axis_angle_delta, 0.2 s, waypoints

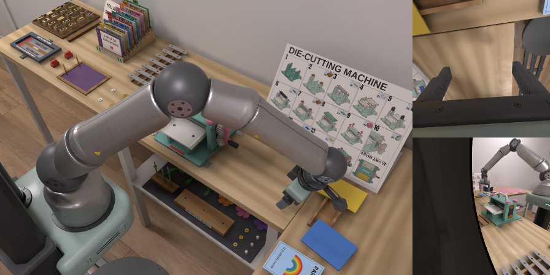R 411 -405 97, 13 35 -93, -99 11 -10, 92. Camera -168 -634 981, 50 45 -74, 63 -78 -5

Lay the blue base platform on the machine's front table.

position: -2.0 -5.9 -0.6; rotation: -0.96 -0.17 -0.21 10.4
